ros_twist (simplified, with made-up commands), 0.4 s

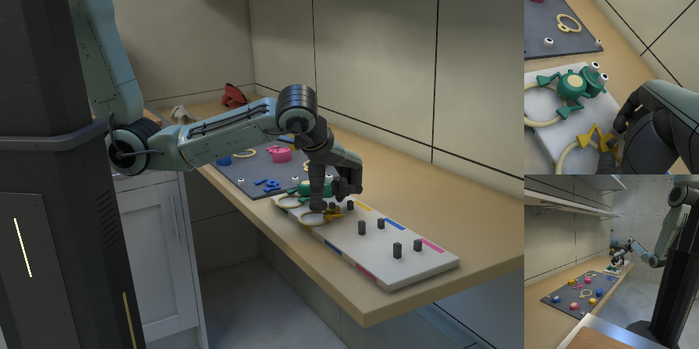R 189 -449 37, -4 0 -100, 90 -44 -4, 23, tips 23 27 129, 22 85 131, 8 52 88, -13 49 77. Base. Camera -778 -619 493, 89 29 -36, 28 -96 -8

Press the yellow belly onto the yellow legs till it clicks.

twist: {linear: {x: 0.000, y: 0.000, z: 0.070}, angular: {x: 0.00, y: 0.00, z: 0.00}}
gripper: {position: 0.023}
thumb: {thumb_x: 0.000, thumb_y: 0.000, thumb_z: 0.000}
index: {index_x: 0.000, index_y: 0.000, index_z: 0.000}
middle: {middle_x: 0.000, middle_y: 0.000, middle_z: 0.000}
ring: {ring_x: 0.000, ring_y: 0.000, ring_z: 0.000}
cmd_vel: {linear: {x: 0.000, y: 0.000}, angular: {z: 0.000}}
